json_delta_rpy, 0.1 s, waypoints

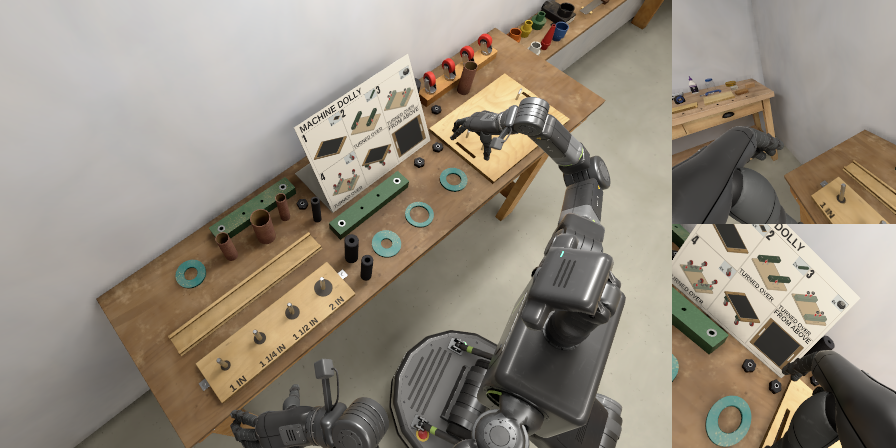R 366 -466 169, 2 -1 -100, 97 -23 2, 96, tips 15 -9 124, 24 102 125, 6 102 126, -10 40 66, -21 39 59. L 446 392 313, 54 -18 -82, -53 -83 -18, 96, tips 15 12 123, 21 -106 124, 4 -106 125, -13 -107 122, -28 -104 102. Base. Camera 270 392 1200, 26 -39 -89, -86 -51 -3

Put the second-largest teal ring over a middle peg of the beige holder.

{"right": {"position": {"x": 7.0, "y": 14.0, "z": -74.7}, "rotation": {"roll": 0.6, "pitch": -0.2, "yaw": 0.1}, "thumb": {"thumb_x": -0.1, "thumb_y": -0.2, "thumb_z": 0.6}, "index": {"index_x": 0.2, "index_y": -0.6, "index_z": -0.3}, "ring": {"ring_x": 0.1, "ring_y": 0.2, "ring_z": 0.3}, "little": {"little_x": 0.3, "little_y": 0.0, "little_z": -0.1}}, "left": {"position": {"x": -0.1, "y": -0.1, "z": 0.1}, "rotation": {"roll": -0.2, "pitch": -0.1, "yaw": -0.2}}, "base": {"forward": -0.1, "left": -0.1, "turn_left": 0.0}}
